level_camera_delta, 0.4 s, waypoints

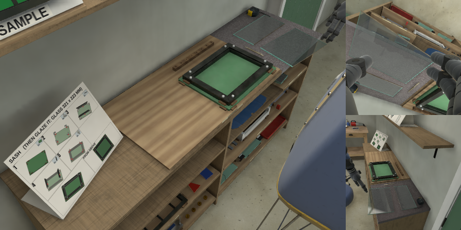R 785 946 1484, -24 95 20, -36 10 -93, 101, tips 0 -67 177, 15 58 178, -15 55 178. Base. Camera 1124, 0 73 69, 100 0 0

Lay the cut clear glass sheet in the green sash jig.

R504529494527471503469t500514500i500481500m500481500 B500500500
